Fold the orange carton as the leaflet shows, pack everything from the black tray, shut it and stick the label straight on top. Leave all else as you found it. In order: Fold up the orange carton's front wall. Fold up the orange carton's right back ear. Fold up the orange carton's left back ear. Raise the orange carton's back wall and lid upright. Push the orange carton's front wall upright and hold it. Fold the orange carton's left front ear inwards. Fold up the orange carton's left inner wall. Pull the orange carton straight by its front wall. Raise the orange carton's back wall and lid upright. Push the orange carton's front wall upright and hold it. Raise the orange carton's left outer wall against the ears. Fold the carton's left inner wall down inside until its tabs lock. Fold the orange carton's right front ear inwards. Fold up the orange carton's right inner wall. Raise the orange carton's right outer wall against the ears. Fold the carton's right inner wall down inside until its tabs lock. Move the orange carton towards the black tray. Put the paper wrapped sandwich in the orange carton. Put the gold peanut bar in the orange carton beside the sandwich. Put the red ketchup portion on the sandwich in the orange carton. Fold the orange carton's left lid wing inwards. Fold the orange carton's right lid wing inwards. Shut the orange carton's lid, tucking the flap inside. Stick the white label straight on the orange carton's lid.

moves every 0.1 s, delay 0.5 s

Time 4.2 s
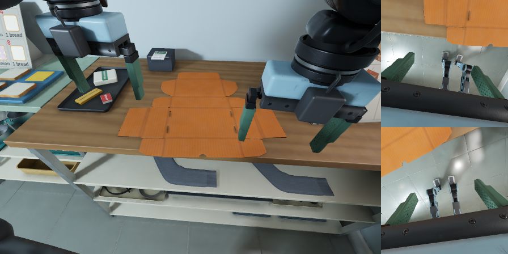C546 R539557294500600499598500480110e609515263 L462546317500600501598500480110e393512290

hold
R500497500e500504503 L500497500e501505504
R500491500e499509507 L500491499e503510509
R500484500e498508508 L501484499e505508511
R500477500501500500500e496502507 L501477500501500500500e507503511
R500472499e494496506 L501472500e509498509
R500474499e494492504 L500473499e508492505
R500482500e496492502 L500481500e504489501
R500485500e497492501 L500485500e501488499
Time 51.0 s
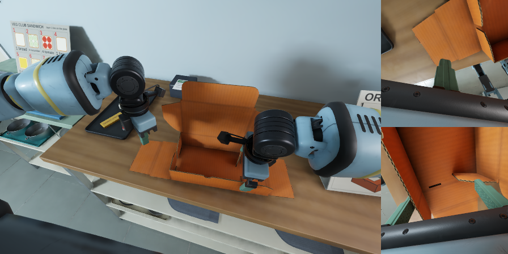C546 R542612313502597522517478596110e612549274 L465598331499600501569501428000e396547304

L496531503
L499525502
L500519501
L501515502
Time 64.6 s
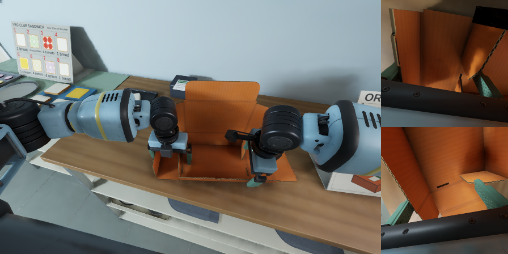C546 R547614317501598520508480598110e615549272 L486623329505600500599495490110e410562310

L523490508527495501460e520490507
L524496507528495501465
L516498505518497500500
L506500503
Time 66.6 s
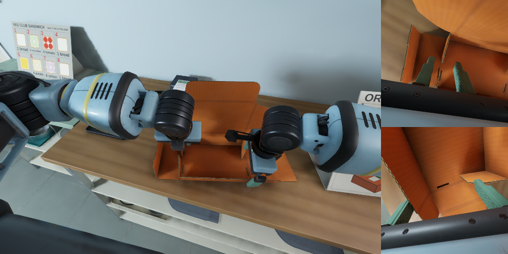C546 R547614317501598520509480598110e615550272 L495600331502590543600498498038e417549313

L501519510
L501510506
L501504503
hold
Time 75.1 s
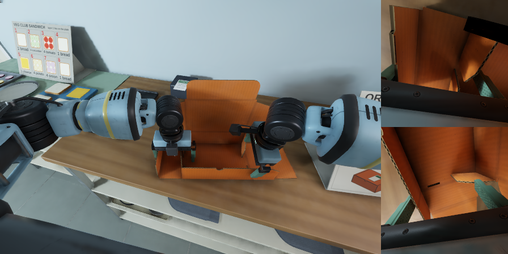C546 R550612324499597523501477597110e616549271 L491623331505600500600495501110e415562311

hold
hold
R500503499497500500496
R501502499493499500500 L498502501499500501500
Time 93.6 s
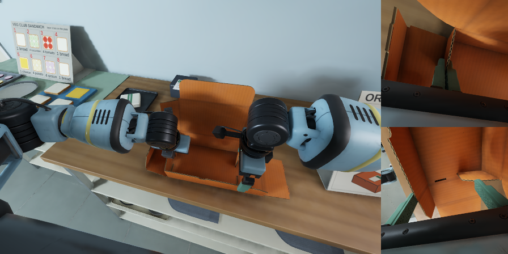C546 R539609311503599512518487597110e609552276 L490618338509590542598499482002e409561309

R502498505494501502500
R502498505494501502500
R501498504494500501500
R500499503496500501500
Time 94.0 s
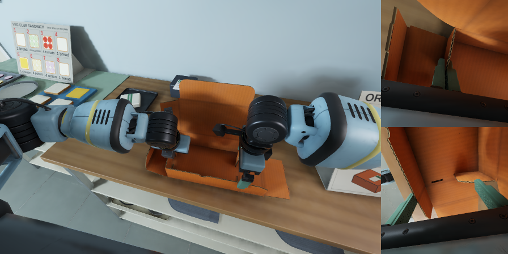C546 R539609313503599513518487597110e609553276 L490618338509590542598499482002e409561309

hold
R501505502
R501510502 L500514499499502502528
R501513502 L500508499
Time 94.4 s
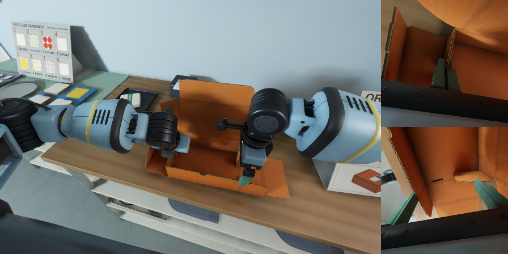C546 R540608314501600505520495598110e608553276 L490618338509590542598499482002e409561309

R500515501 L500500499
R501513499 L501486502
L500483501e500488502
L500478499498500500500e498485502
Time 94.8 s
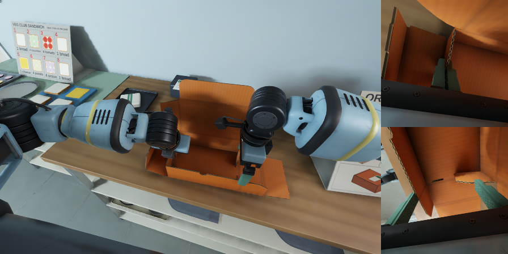C546 R540608314501600502520497598110e608553277 L490618338509590542598499482002e409561309

L499472495495500499540e496484500
L500469492489501496540
L500470491483502494540
L495473492480502493540
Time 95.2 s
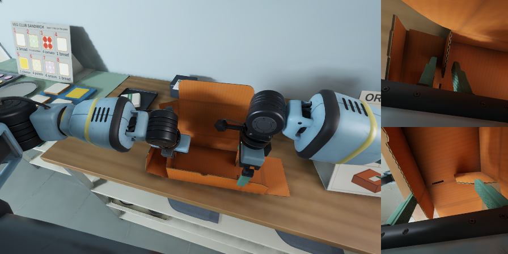C546 R539610314501600506520494598110e608554276 L490616337508591541598500480030e409560309

L489474494479502493537
L481482497480502492500
L477490499481502493500
L484496501488501496500
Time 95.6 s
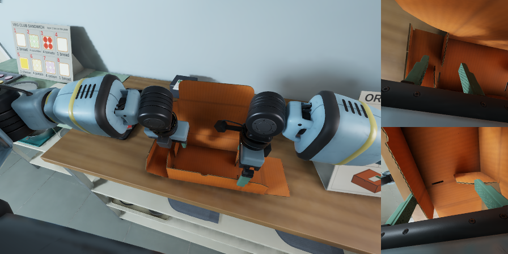C546 R540610315501600506520494598110e608554276 L489603334513594530598494479066e407553309

hold
hold
L501501501500500500500
R501511499 L500503501
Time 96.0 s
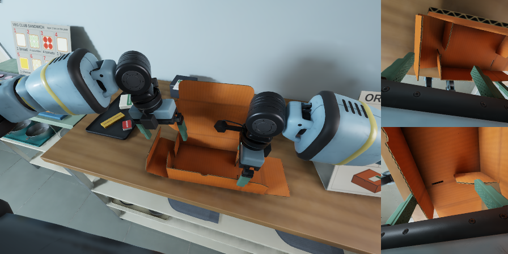C546 R540610315501600507520493598110e608554276 L483593331525597501595476480110e399551306

R501512499 L498510501500498500500
R501513499 L498518500500497500500
L499528500499498499500
L501537501499499498500e497513497
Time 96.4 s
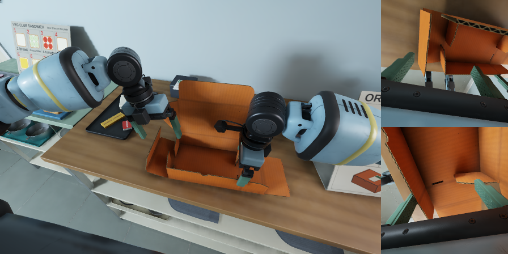C546 R539610315501600507520493598110e608554276 L480592331527596494594473481110e396551304

L503538500499500497500
L504533500499500496500
R501513499 L503524501
L504515501500500498500
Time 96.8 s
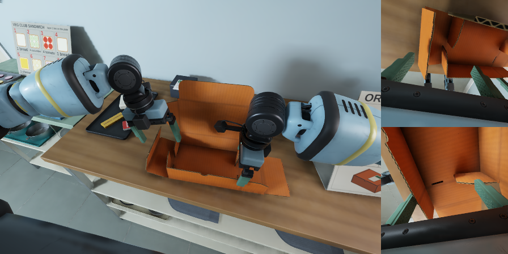C546 R540610315501600507520493598110e608554276 L480597331528596495595472484110e395553304

L508504501500500498500
L510497502
L511490503500500499500
L510487502500500497500
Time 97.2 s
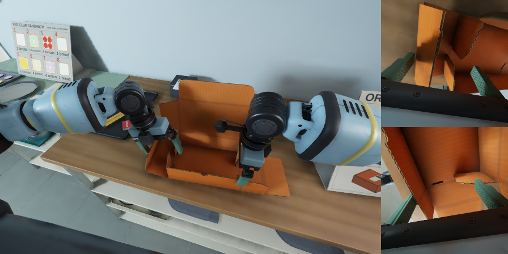C546 R539610314501600507520493598110e608554276 L481612330532595494593468485110e394560302

L510484501499500496500
R501513498 L510484500499500495500
L511485500499500494500
L513485499499500493500
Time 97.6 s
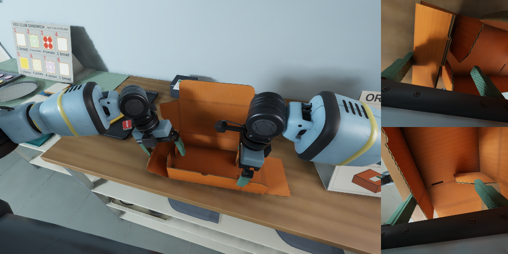C546 R540610315501600508520492598110e608554276 L483613330533594494593467485110e395561302

L515486499498500491500
L517487499497500488500
L517490499497500486500e495505496
L516494499498500485478
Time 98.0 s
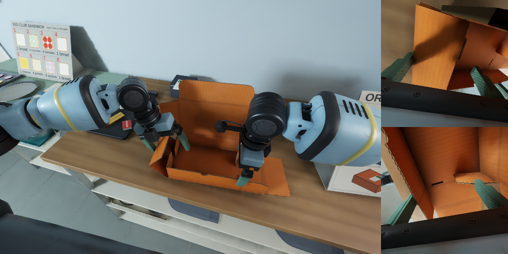C546 R539610315501600508520492598110e608554276 L487606330539592493591461485110e396560303

L508502503501500489500
L500508507504500493462
L497508511508500495500
L498507511510501496479
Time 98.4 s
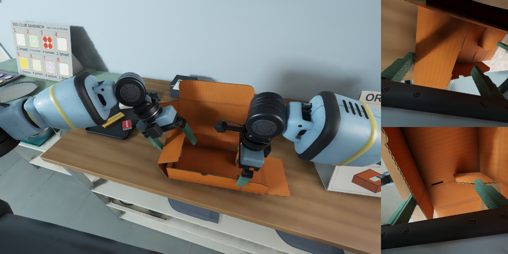C546 R539610315501600508520492598110e608554276 L493600329552585491584447486110e396561303

R501513496494499500500 L499506511511501497500
L500505510509500498500
L499504506505500499500
L499502503
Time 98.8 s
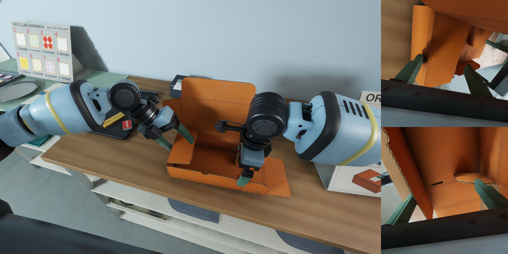C546 R540610315501600508520492598110e609554276 L495600331563577494576437484073e393564300

hold
hold
hold
hold
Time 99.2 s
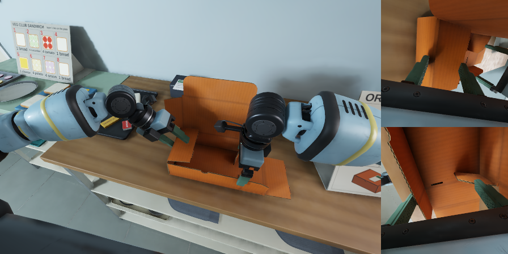C546 R540610315501600508520492598110e608554276 L493602334566575504574437475059e389565297

L500502502
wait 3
L504504510504501506497
L506507517509502512500
L505511513510500514500
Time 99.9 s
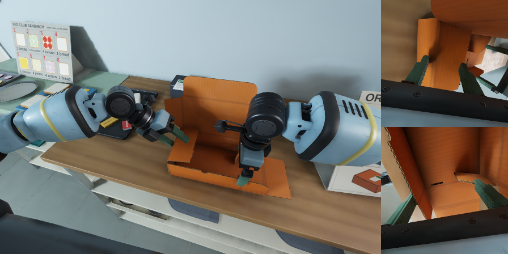C546 R540610315502600508520492598110e608554276 L493602335566575504574437474059e389565297

L501514506510497514491
L499516503511496513500
L499517503511496513490e512497508
L497515504510495511500e511497507
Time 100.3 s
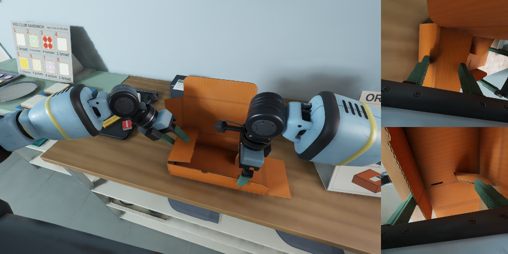C546 R540610315502600508520492598110e608554276 L494604337561579507577443471056e391565298

L498512504510495509490
L495509504510495509488
L496508503510496508490
L495507504510495508489
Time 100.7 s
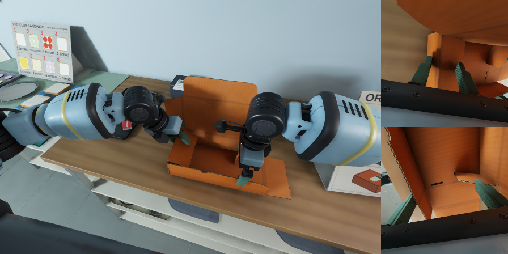C546 R540610315502600509520491598110e608554276 L494609340543587522588465467040e397563303

L494507505510495508490
L495507505511495507491
L495507506512495506492
L495507506513496503493
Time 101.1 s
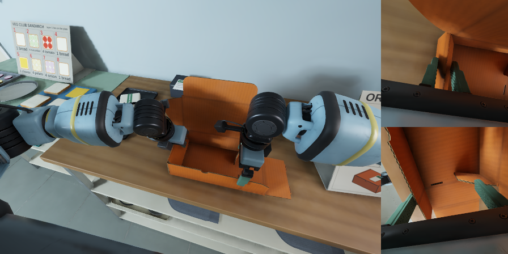C546 R540610315502600509520491598110e608554276 L493613340528588539594483470022e402563305

L495507507512497502494
L495508506508497502495
R500512496494500500500 L495510506504497503495
R502508495499501499500 L495510506502497504495
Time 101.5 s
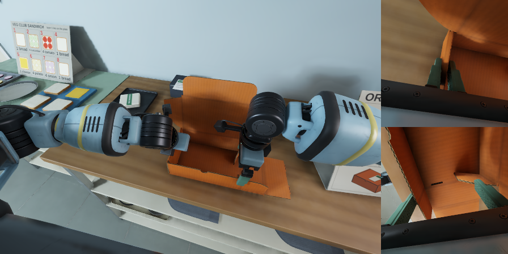C546 R540610315501600509520491598110e608554276 L491613341516582555597497476012e405564307

R503503494503502499500e504496497 L496511506502497503500
R501498493502501500500 L496515506
R499493494 L496519504
R499496496498500500500 L496524503
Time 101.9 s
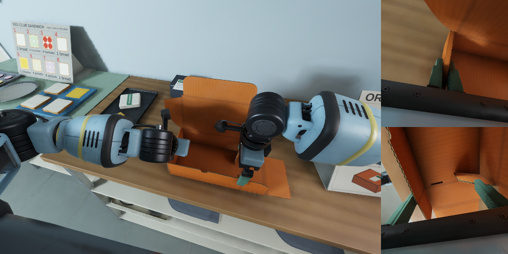C546 R540610315502600509520491598110e608554276 L491613341516575564597499477009e406566307

L496528503
L496529503
hold
hold
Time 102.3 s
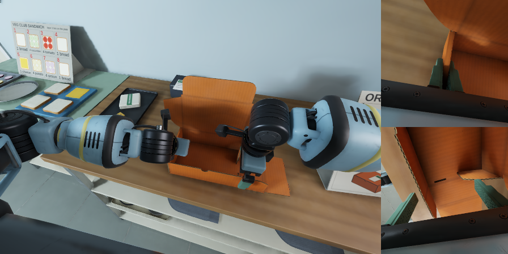C546 R540609313503599514522485597110e610553275 L491614342515575565598499478009e406567307

R500501503
L496528502
hold
R500501504
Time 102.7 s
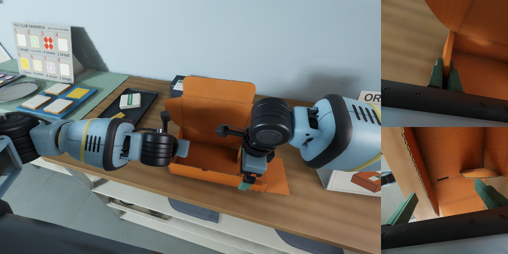C546 R540609312503599513522486597110e610552276 L491614343516573567598499478009e406568307

R500501506
hold
hold
hold
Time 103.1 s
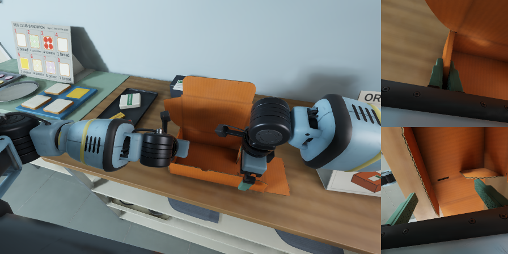C546 R540609312503599513522487597110e610552276 L491614343515572567598499478008e406568307

L496525502
L496523502497498504510e506504501
L496523502497498504506
hold
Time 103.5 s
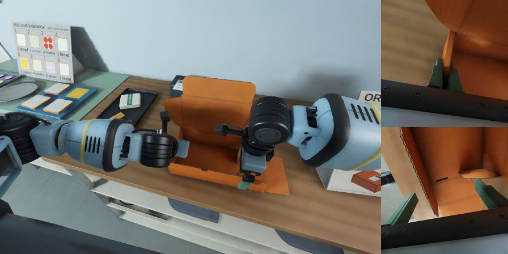C546 R540609313503599513522487597110e610552276 L491614343516572567598499478008e406568307

hold
L498511503500500501497
L499511503501500501496
hold
L499510503
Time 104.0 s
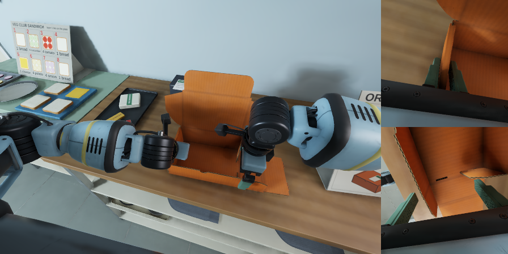C546 R540608312503599513522487597110e609552275 L490617342513575565598501479015e407567306

hold
hold
L499518503
L499525503501500500503
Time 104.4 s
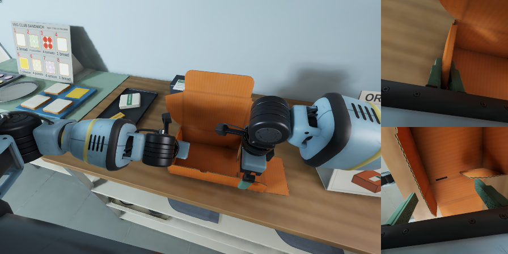C546 R540608312503599513522487597110e609552275 L490617342512575565598501480012e407567307

L499526502
hold
L498523503503500501500
L498522504
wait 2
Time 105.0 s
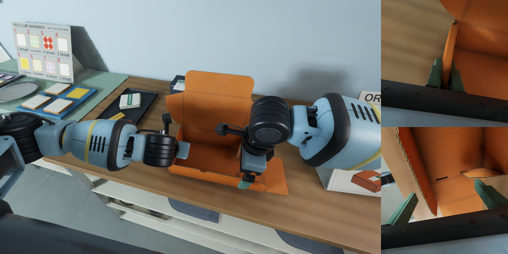C546 R540609313503599513522486597110e610552276 L490618342513575564598501480015e407568307

hold
hold
L498510505
L498501505505499500485
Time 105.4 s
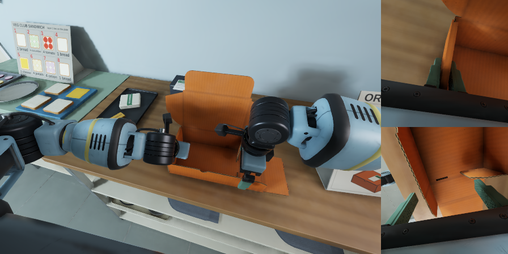C546 R540609312503599513522487597110e609552276 L490619342513577562598501479015e407568307

L499500505
R500500501 L499502504
L498503502
hold
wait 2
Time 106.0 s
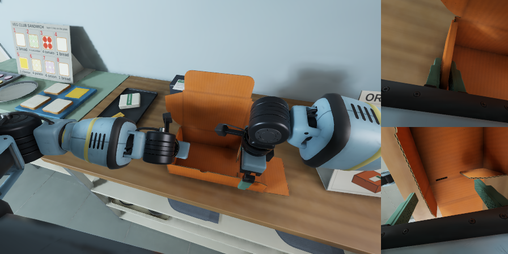C546 R540609312503599513522487597110e609552275 L490618341512578562598502479013e407568306

hold
L498505502
L498509502
L498513502e504504501
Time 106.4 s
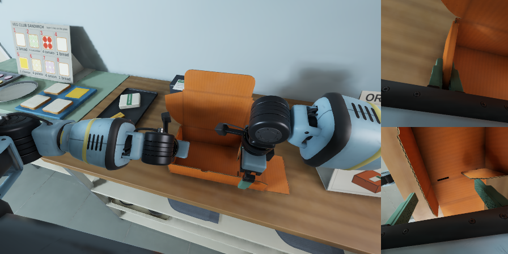C546 R540608312503599513522487597110e609552275 L490617342514576564598499479009e406568306

L497517502e504506500
L497520502e504510499
L497520501
hold
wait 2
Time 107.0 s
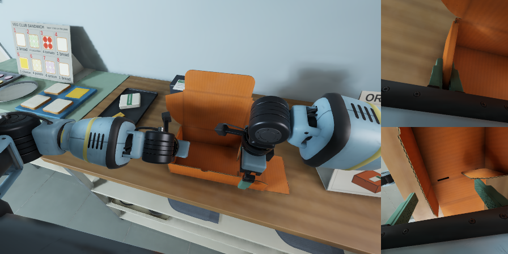C546 R540609312503599513522487597110e609552275 L491617342514577562598499479009e406567306

L497520501505499503510
L497520501505499503505
hold
hold
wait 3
